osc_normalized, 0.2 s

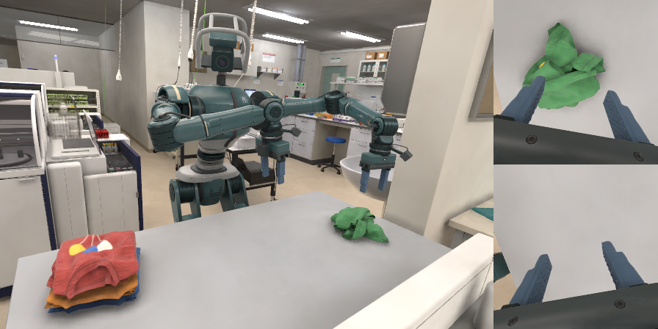R 436 -22 1024, 0 15 -99, 100 2 0, 64. L 587 296 989, 0 0 -100, -18 -98 0, 74. Base. Camera 1069 -564 1292, -79 55 -27, 55 83 6

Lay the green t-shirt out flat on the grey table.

[0.000, 0.000, 0.000, 0.000, 0.000, 0.000, -0.16, -0.049, -0.043, -0.035, 0.003, 0.000, -0.205, -0.27, 0.000, 0.000, 0.000]
